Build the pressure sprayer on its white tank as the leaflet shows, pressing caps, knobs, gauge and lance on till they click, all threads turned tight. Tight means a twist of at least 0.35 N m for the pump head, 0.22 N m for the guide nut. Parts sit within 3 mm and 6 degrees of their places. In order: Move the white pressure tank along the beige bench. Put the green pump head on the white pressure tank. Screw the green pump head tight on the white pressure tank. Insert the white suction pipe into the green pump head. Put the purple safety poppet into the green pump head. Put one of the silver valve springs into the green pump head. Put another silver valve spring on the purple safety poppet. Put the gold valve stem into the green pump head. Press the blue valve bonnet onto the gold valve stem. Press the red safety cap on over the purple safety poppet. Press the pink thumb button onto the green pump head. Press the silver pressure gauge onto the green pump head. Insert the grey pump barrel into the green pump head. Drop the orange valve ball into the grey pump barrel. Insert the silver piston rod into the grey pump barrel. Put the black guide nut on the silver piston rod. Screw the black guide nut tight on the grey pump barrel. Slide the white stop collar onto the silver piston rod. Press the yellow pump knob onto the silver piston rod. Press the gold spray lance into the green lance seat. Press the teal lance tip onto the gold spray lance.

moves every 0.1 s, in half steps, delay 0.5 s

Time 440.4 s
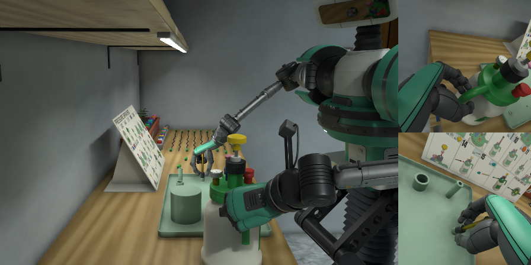C512 R503608586500600500405500531020t515529624i523564626m506565625r490540567l479539560e592516614 L524575418512559580598483498021t515471624i524435626m506435625r490460566l478461560e622523360

Rt501512496i499493497m500496497r500500497l501500497 Lt502482494i498512496m499510496
Rt501514495i499493497m500495497r500500497 Lt502482494r500500497l501500497
Ri499493497r500500497l501500497 Lt502481494r500500497l500500498
R500492500t502514496i498492498m500494498r500500497 Lr500500497l500500498
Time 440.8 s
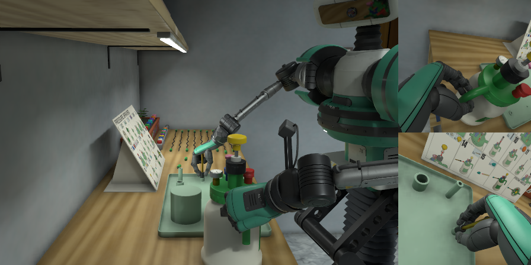C512 R503608586500600500405500532009t515534625i524558626m506558626r490540567l479539560e592516614 L524575418512559580598483498015t515468625i524438626m507438625r490460566l478461560e622523360

R501482498t502512496i498493498r500500497l500500498 Lr500500497l500500498
R502468490497502497500r500500497l500500498 Lr500500497l501499498
R504458476492506493500
R506464453484512487500m499495498r500501497l500501498 Lr500499497l500499498
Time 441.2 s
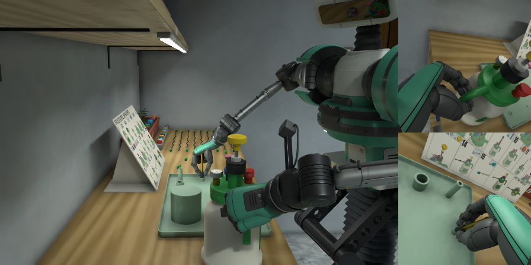C512 R503608586500600500405500532007t515536624i524556625m506558624r490540563l479539557e592516614 L524575418512559580598483498013t515468624i524440625m506440625r490460563l479461557e622523360

R509476430477516482500
R508484417473516476500
R508484412471518475500r499501498l500501498 Lr499499499l500499498
R507482414471518475500t502514495i499492497
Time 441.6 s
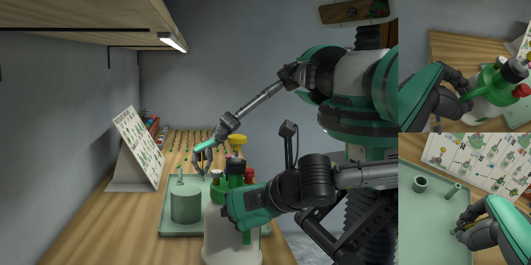C512 R503605585501600499405501532006t515536624i524556626m507558625r490540560l479539555e594516614 L524575418512559580598483498013t515467624i524440625m506440625r490460560l479460554e622523360

R507482414471518475500t502516494i498491496m500494497r500501499l500501499
R504482415471518475500t502513495i498492497m500495498r500502499 Lr500499499
R506482416473518476500t502515495i498491497m500494498
R505480418472518478500t502513496i498492497m500495498
